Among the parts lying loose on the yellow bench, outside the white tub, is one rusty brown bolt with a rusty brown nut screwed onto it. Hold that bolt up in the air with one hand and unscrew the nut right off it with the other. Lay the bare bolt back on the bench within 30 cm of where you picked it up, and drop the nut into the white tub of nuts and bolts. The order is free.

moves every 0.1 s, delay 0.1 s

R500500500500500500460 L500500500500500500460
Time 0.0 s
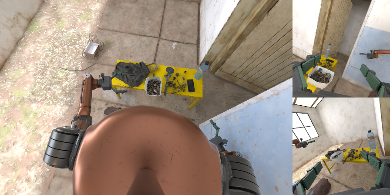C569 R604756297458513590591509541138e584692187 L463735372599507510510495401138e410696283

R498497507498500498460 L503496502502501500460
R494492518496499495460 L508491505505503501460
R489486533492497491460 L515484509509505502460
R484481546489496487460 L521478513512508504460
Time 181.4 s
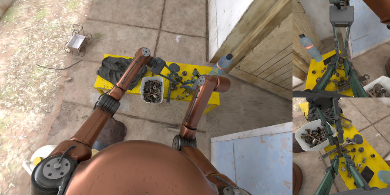C568 R565704353469585542547476585020e552694259 L549700361583543465452527417021e453671304

L500499500431463530500
L500499500432463529500
L500500500443469525500
L500500500462479516500
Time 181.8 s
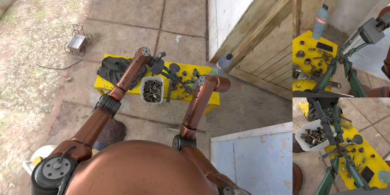C568 R565704353468585542547476585020e552694259 L549699361583543466489452413021e454671303

hold
hold
hold
hold
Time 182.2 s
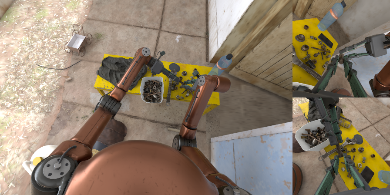C568 R565704353468585542547476585020e552694259 L549699361583543466500438422021e454671303

hold
L500499500500500500510
hold
hold
hold
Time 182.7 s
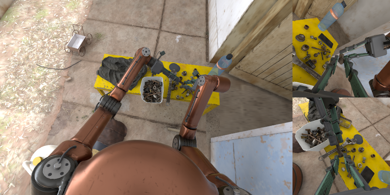C568 R565704353468585542547476585020e552694259 L549699361583543466500438422031e454671303

L500500499511505496500
L500500499530515488500
L500500499549525479500
L500499500561532474500
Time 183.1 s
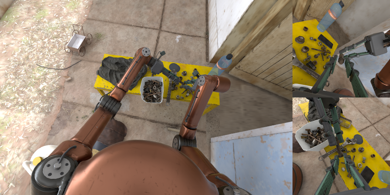C568 R565704353468585542547476585020e552694259 L549700361583544466491450414031e453671303

L500499500567535472500
L500499500568536471500
L500499500569536471500
L500499500569536471500
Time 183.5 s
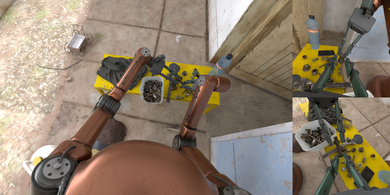C568 R565704353468585542547476585020e552694259 L549699361583543466454522414031e453671304

L500500500569535471500
L499500499569536471500
L499500499568536471500
L500499500569536471500
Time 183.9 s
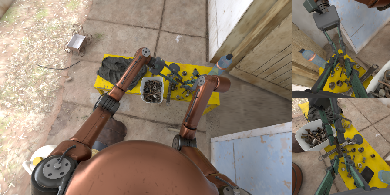C568 R565704353468585542547476585020e552694259 L549700361584543466447581474031e452671304

L500499500569536471500
L500499500569536471500
L500500500569536471500
L500500500569536471500
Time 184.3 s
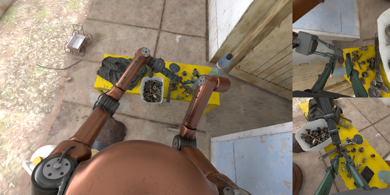C568 R565704353468585542547476585020e552694259 L549699361583543466479582553031e451670304

L500500499569536471500
L500499499568536471500
L500499499568536471500
L500499500568536471500
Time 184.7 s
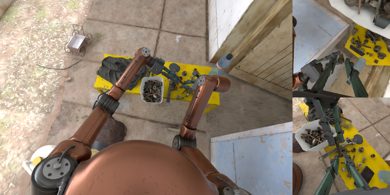C568 R565704353468585542547476585020e552694259 L549699361583543465526525593031e451670305

L500500500569536471500
L500500500569535471500
L500499500569535471500
L500499500569535471500
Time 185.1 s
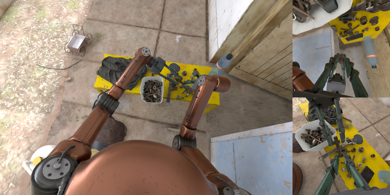C568 R565704353468585542547476585020e552694259 L549699361583543465554450568031e451670305

L499499500558530475500
L500500499539521483500
hold
L500500500
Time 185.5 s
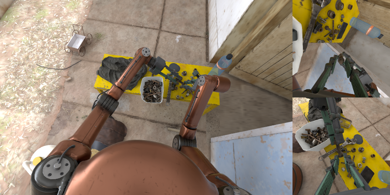C568 R565704353468585542547476585020e552694259 L549699361583543466549413510031e450670305

hold
hold
hold
L500499499500499500486
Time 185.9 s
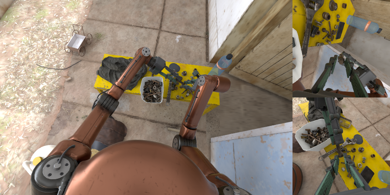C568 R565704353468585542547476585020e552694259 L549700361583543465548412506031e451669305

hold
hold
hold
hold
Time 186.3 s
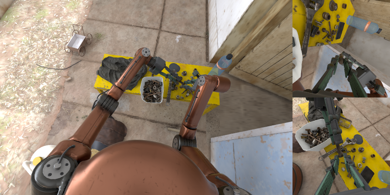C568 R565704353468585542547476585020e552694259 L549699361583543466548412506021e450670305

hold
L500499500489495505500
L500499500470485513500e499497502
L500499500451475521500
L499499500439468526500
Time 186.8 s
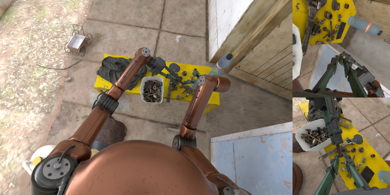C568 R565704353468585542547476585020e552694259 L549699361583543466552418523021e450670305

L499499500434465528500
L499499500432464529500
L500499500431464529500
L500499500431464529500
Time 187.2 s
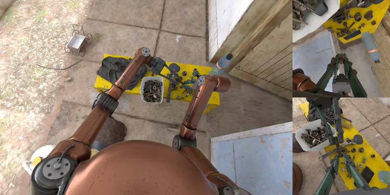C568 R565704353468585542547476585020e552694259 L549699361583543466549472583021e450670305

L500500500431464529500
L500499500432464529500
L500499500432464529500
L500499500432464529500e498501499
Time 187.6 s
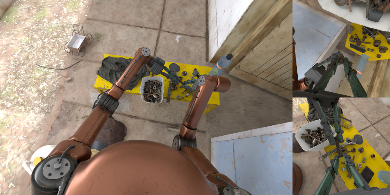C568 R565704353468585542547476585020e552694259 L549699361583543465512548587021e451670305

L500499500431464529500
L500499500431464529500
L500500500431464529500
L500499500432464529500
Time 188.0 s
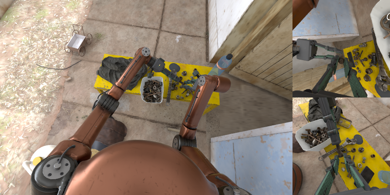C568 R565704353468585542547476585020e552694259 L549699361583543465466589530021e451670305

L500499500432464529500
L499499500432464530500
L499499500431464529500
L499500500431463529500
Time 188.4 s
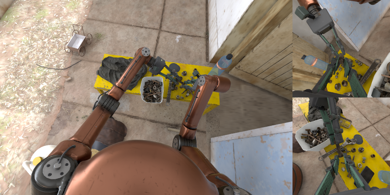C568 R565704353468585542547476585020e552694259 L549699361583543465445568451021e452670304

L500500500431463529500
L500500500431464530500
L500499500431464529500
L500499500432464529500
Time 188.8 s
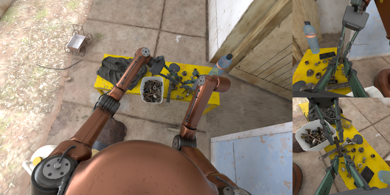C568 R565704353468585542547476585020e552694259 L549699361583543465463497407021e453671304

L500499500443469525500
L500500500462479517500
hold
hold
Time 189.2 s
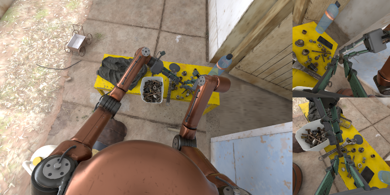C568 R565704353468585542547476585020e552694259 L549699361583543466498440420021e454671303

hold
hold
hold
L500499500500500500510
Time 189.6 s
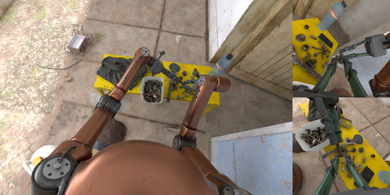C568 R565704353468585542547476585020e552694259 L549699361583543466500438422021e454671303

hold
hold
hold
L500500500511505496500
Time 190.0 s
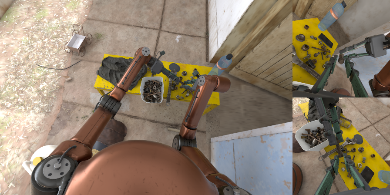C568 R565704353468585542547476585020e552694259 L549699361583543466500437422031e454671303

L500500500530515487500
L499500500549525479500
L499499499562532474500
L500499499567535472500
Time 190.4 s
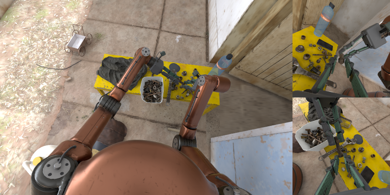C568 R565704353468585542547476585020e552694259 L549699361583543466476474407031e453671303

L500499499568536471500
L500499500568536471500
L500499500569536471500e494497503
L500500500569535471500
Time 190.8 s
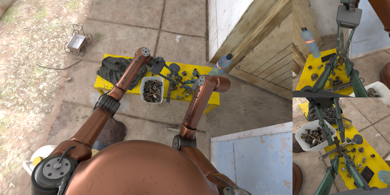C568 R565704353468585542547476585020e552694259 L549699361583543466447549431031e452671304

L500500500569536471500
L500500499569536471500
L500499500569536471500
L500499500569536471500
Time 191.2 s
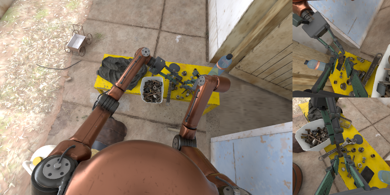C568 R565704353468585542547476585020e552694259 L549699361583543466456589505031e451670305

L500499500568536471500
L500500500568536471500
L500500499568536471500
L499500499569536471500
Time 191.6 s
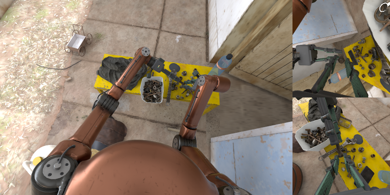C568 R565704353468585542547476585020e552694259 L549699361583543465497567574031e451670305

L500499499569536471500
L500499500569536471500
L500499500569536471500
L500500500569535471500
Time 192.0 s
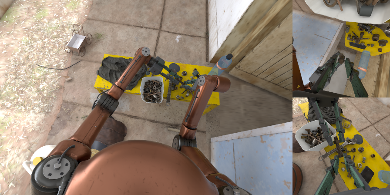C568 R565704353468585542547476585020e552694259 L549699361583543465540496591031e451669305

L499500500569535470500
L499500500569536471500
L499499500569536471500
L500499500558530476500
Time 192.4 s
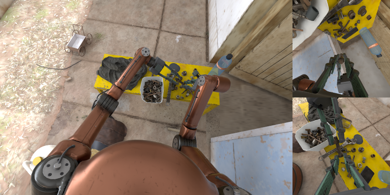C568 R565704353468585542547476585020e552694259 L549699361583543466555428543031e450670305

L500499500539520483500
hold
hold
hold
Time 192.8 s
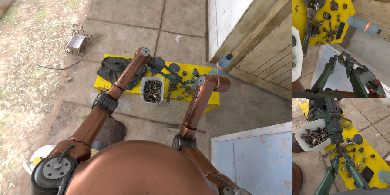C568 R565704353468585542547476585020e552694259 L549699361583543466548412506031e450670305

hold
hold
L500500499500500500486
hold
hold
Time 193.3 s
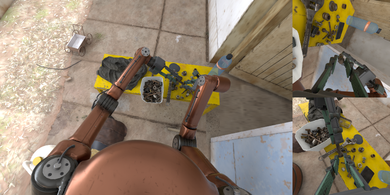C568 R565704353468585542547476585020e552694259 L549699361583543466548412506024e450670305

hold
hold
hold
L500499500489494505500
L500499500470485513500
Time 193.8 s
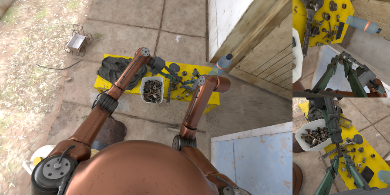C568 R565704353468585542547476585020e552694259 L549699361583543466548412506021e450670305

L500499500451475521500
L500499500438468526500
L500499500434465528500e498500501
L500499500432464529500
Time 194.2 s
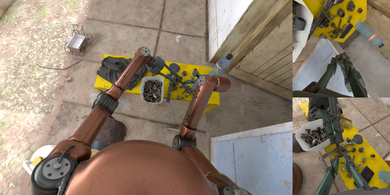C568 R565704353468585542547476585020e552694259 L549699361583543465555438556021e450670305

L500499500432464529500
L500499500431464529500
L500499500431464529500
L500499500431464529500
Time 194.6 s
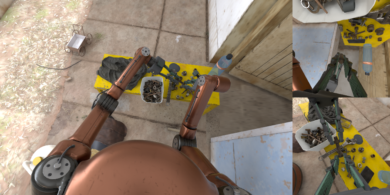C568 R565704353468585542547476585020e552694259 L549699361583543465534511594021e450669305

L500499500431464529500
L500499500432464529500
L500500500432464529500
L500500500432464529500
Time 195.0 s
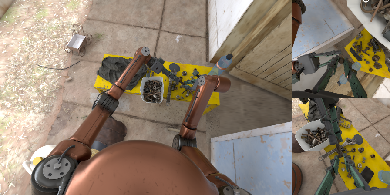C568 R565704353468585542547476585020e552694259 L549699361583543465488576564021e451670305

L500500500431464529500
L500499500431463530500
L500499500431463530500
L500499500432464530500
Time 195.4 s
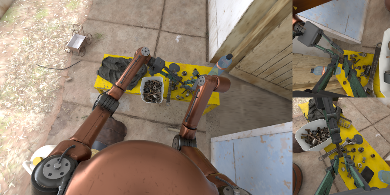C568 R565704353468585542548476585020e552694259 L548699361583543465451586489021e451670305

L500500500432464529500
L500500500432464529500e499501499
L500500500431463529500
L500499500431463529500
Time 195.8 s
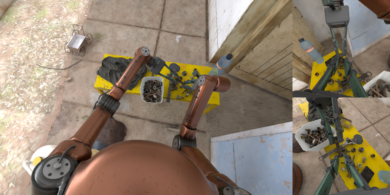C568 R565704353468585542547476585020e552695259 L549699361583544465449536422021e452671304

L500499500431463529500
L500499500432464529500
L500500500443470524500
L500500500462479516500
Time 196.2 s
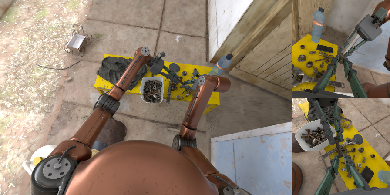C568 R565704353468585542547476585020e552694259 L548699361583543465484460410021e453671304

hold
hold
L500500500498499501500
hold
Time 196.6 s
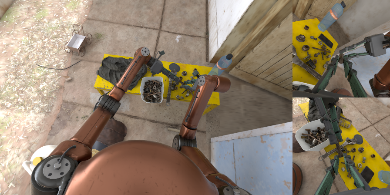C568 R565704353468585542547476585020e552694259 L548699361584543466500438422021e453671304

hold
hold
hold
L500499500500500500510
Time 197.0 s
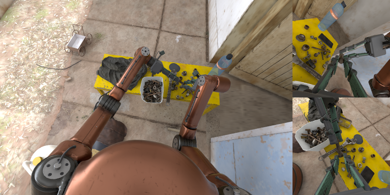C568 R565704353468585542547476585020e552694259 L548699361583543465500438422021e453671304

hold
hold
hold
L500500499511505496500
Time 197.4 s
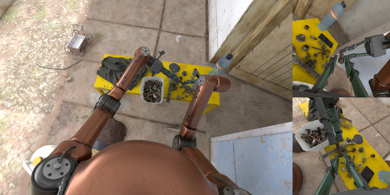C568 R565704353468585542547476585020e552694259 L548699361583543465500437422031e453671304

L500500499530515488500
L500500499549525480500
L500499500562532474500
L500499500567535472500
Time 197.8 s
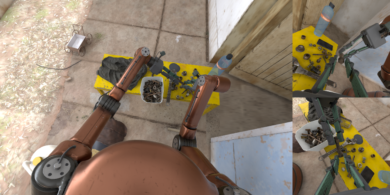C568 R565704353468585542547476585020e552694259 L548699361583544466476474407031e452671304

L500499500568536471500
L499499500569536471500
L499500500568536471500
L500500500569536471500
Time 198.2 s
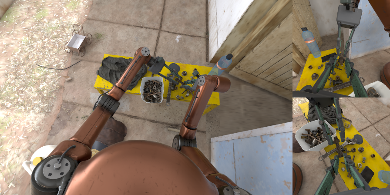C568 R565704353468585542547476585020e552694259 L548699361583544466446549431031e451671304

L500500499568536471500
L500499499569536471500
L500499499569536471500
L500499500569536470500
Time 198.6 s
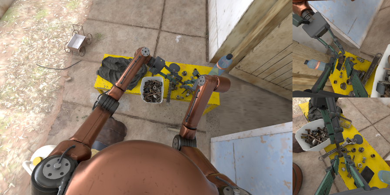C568 R565704353468585542547476585020e552694259 L548699361583543466455589505031e451670304

L500500500569536471500
L500499500568536471500
L500499500569536471500
L500499500569536471500
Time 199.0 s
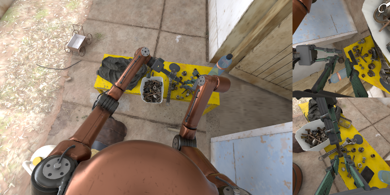C568 R565704353468585542547476585020e552694259 L548699361583543466496566575031e450670305

L500500500569536471500
L500500500569536471500
L500500499568536471500
L500499499568536471500
